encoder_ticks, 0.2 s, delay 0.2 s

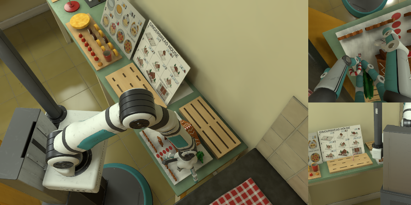R joints -13 48 114 2 19 -44, 500 102 69, -2 0 -100, 57 82 -1, 3, tips 0 -9 146, 89 -29 145, 6 7 147, -6 8 147, -89 -29 145. Torso joints 865. Base. Camera 463 -302 1370, -9 50 -86, 99 9 -6
1905,2589,3342,2066,2270,1543,3,0,-9,146,89,-29,145,6,7,147,-6,8,147,-89,-29,145,865,0,0,2048

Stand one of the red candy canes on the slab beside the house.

1904,2594,3341,2067,2266,1543,0,0,4,138,89,-29,145,-1,-3,140,1,-3,140,-89,-29,145,865,0,0,2048
